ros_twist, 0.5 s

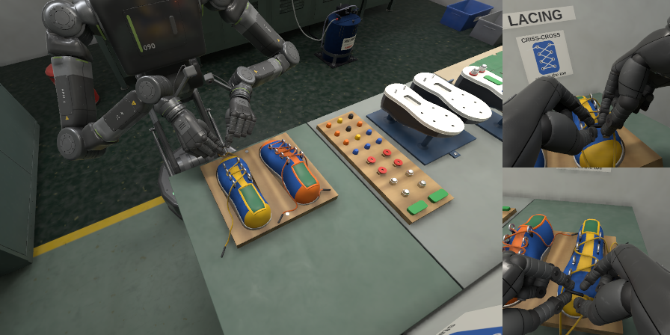R 466 23 92, 18 56 -81, 98 -18 9, 3, tips 15 34 124, 16 60 125, 6 44 74, -10 40 66, -21 39 59. L 465 50 96, 51 -57 -64, -77 2 -64, 0, tips 15 -38 124, 17 -53 125, 6 -44 65, -10 -42 58, -22 -41 53. Base. Camera 927 -89 604, -56 24 -80, 45 89 -4

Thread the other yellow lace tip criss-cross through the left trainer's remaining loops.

right_twist: {linear: {x: 0.002, y: 0.001, z: 0.000}, angular: {x: 0.00, y: 0.00, z: 0.00}}
right_gripper: {position: 0.003}
right_thumb: {thumb_x: 0.000, thumb_y: 0.000, thumb_z: 0.000}
right_index: {index_x: 0.000, index_y: 0.000, index_z: 0.000}
right_middle: {middle_x: 0.000, middle_y: 0.000, middle_z: 0.000}
right_ring: {ring_x: 0.000, ring_y: 0.000, ring_z: 0.000}
right_little: {little_x: 0.000, little_y: 0.000, little_z: 0.000}
left_twist: {linear: {x: 0.000, y: 0.000, z: 0.000}, angular: {x: 0.00, y: 0.00, z: 0.00}}
left_gripper: {position: 0.000}
left_thumb: {thumb_x: 0.000, thumb_y: 0.000, thumb_z: 0.000}
left_index: {index_x: 0.000, index_y: 0.000, index_z: 0.000}
left_middle: {middle_x: 0.000, middle_y: 0.000, middle_z: 0.000}
left_ring: {ring_x: 0.000, ring_y: 0.000, ring_z: 0.000}
left_little: {little_x: 0.000, little_y: 0.000, little_z: 0.000}
cmd_vel: {linear: {x: 0.000, y: 0.000}, angular: {z: 0.000}}
